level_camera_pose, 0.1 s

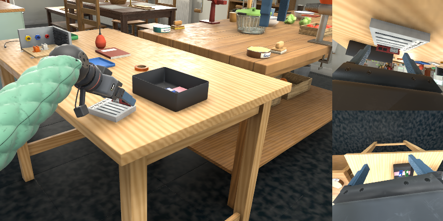R 274 112 788, 0 100 0, -62 0 -79, 110. L -128 335 780, 39 65 66, -86 0 51, 90. Camera 1237, 1 43 90, 100 -3 0
R568528447500600500438500421110 L468584445539565566414500551090

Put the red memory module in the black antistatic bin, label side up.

R569528447500600500438500421110 L468585446539565566414500551090
